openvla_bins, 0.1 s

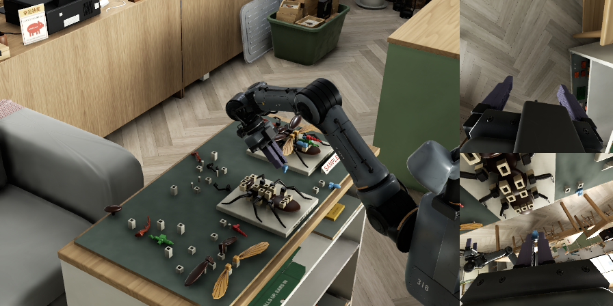R 152 27 1987, 58 80 16, 58 -55 60, 11. L 169 689 1540, -2 84 54, -55 -46 70, 94. Base. Camera 2110, 2 -84 -54

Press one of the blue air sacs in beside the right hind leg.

131 135 132 125 127 126 0 128 128 128 128 128 128 255 128 128 128
